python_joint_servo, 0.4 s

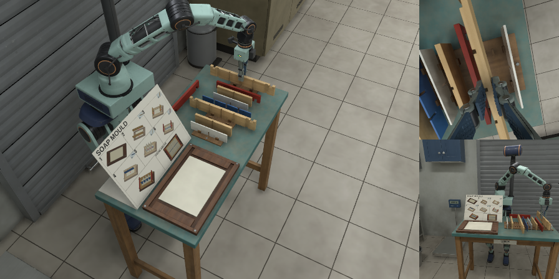R joints -34 51 33 79 -29 58 64, 378 474 108, -1 0 -100, -15 99 0, 13. Torso joints 389. Base. Camera 1171 -824 1395, -40 52 -76, 80 60 -1
arm.servo_j([-0.587, 0.891, 0.569, 1.384, -0.507, 1.017, 1.110])
arm.gripper.move(0.013)
torso.move(0.389)
base.move(0.000, 0.000, 0.000)

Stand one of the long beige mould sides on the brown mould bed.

arm.servo_j([-0.329, 0.737, 0.670, 1.610, -0.520, 0.978, 0.844])
arm.gripper.move(0.000)
